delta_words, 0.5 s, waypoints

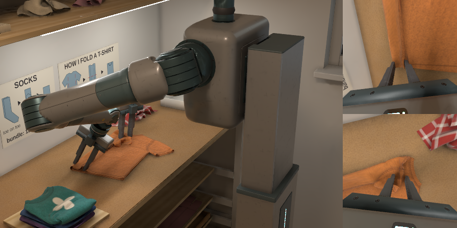R -201 867 1913, -12 99 7, 75 5 66, 36. L -344 865 1649, -45 88 17, 82 48 -31, 34. Base. Camera 892, 0 37 93, 100 1 0

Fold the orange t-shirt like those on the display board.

R right 8 up 63 near 4 tipnear 2 tipright 1 L right 34 up 49 near 13 tipnear 3 cw 1 tipright 8 open 2 B500500500
